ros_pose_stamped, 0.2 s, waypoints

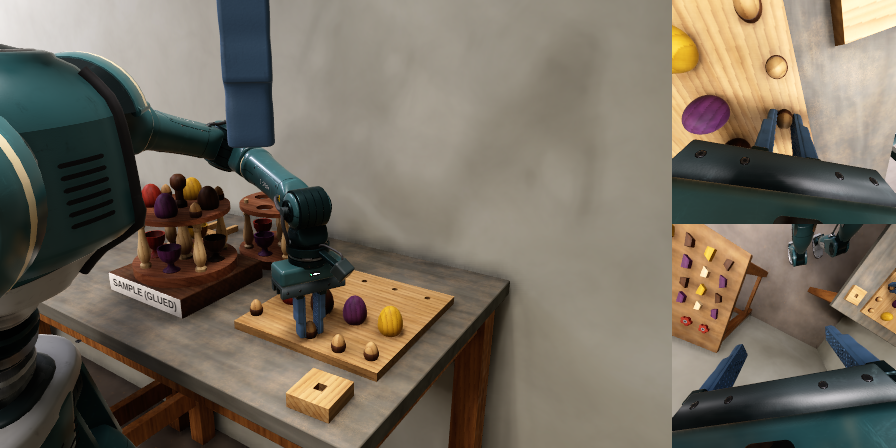R 298 -291 456, 0 0 -100, 0 100 0, 110. L 364 196 33, 0 0 -100, -94 -34 0, 20. Base. Camera 303 -603 492, 12 94 -33, 99 -13 -1
right_pose: {position: {x: 0.2975, y: -0.2912, z: 0.4559}, orientation: {x: 0.001, y: 1.000, z: 0.000, w: 0.000}}
right_gripper: {position: 0.1100}
left_pose: {position: {x: 0.3637, y: 0.1955, z: 0.0326}, orientation: {x: -0.818, y: 0.575, z: 0.001, w: 0.001}}
left_gripper: {position: 0.0199}
base: {forward: 0.0000, left: 0.0000, turn_left: 0.000}

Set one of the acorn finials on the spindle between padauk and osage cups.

left_pose: {position: {x: 0.3634, y: 0.2006, z: 0.0526}, orientation: {x: -0.818, y: 0.576, z: 0.002, w: 0.001}}
left_gripper: {position: 0.0099}
base: {forward: 0.0000, left: 0.0003, turn_left: 0.001}
